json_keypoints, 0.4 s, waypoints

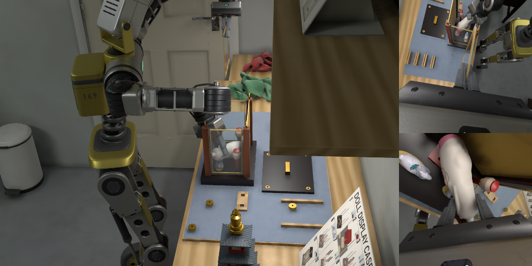R 354 -122 111, 31 -32 -89, 64 -62 45, 44. L 432 228 414, -12 -52 -84, -98 22 1, 3. Base. Camera 217 -1664 1186, 4 84 -54, 99 -8 -6
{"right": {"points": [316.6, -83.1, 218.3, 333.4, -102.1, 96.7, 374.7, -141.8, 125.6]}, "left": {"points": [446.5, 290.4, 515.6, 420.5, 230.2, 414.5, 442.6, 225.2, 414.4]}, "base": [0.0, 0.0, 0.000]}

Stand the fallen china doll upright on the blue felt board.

{"right": {"points": [323.0, -76.3, 368.1, 342.6, -97.7, 248.3, 378.8, -132.4, 273.6]}, "left": {"points": [446.2, 290.7, 516.4, 421.6, 230.2, 415.3, 441.1, 225.8, 415.1]}}
